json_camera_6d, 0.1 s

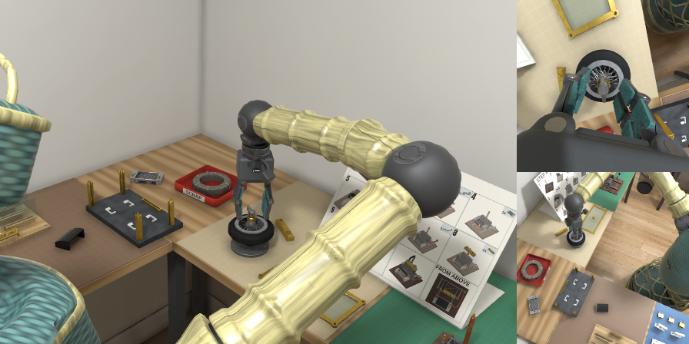R -15 88 1353, -5 88 47, -99 1 -13, 51. Camera 820, 6 -88 -47
{"arm": {"position": [-0.015, 0.088, 1.353], "rotation": [0.123, 0.474, -0.872, -0.991, 0.011, -0.135], "gripper": 0.051}}

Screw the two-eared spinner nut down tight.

{"arm": {"position": [-0.015, 0.087, 1.353], "rotation": [0.549, 0.419, -0.724, -0.834, 0.214, -0.508], "gripper": 0.051}}
